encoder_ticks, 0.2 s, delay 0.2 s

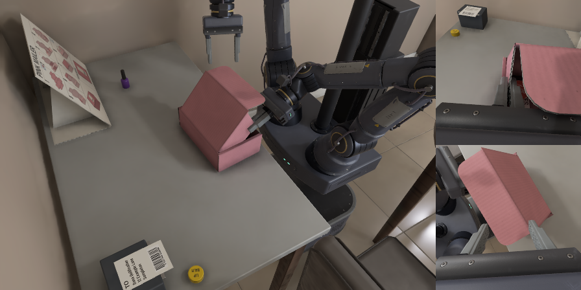R joints -63 3 -36 80 -3 92 -43, 368 -114 257, 12 32 -94, 93 -35 0, 70. L joints -94 0 -35 133 -81 60 107, 372 69 129, 87 4 -48, 6 -100 3, 3. Torso joints 264. Base. Camera 784 627 800, -32 -59 -74, -88 47 1
1328,2076,1641,2958,2014,3100,1558,70,978,2050,1650,3567,1123,2726,3261,3,264,0,0,2048

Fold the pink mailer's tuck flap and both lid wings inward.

1372,2260,1639,2865,2118,3223,1354,70,981,2045,1647,3566,1128,2720,3258,0,264,0,0,2048
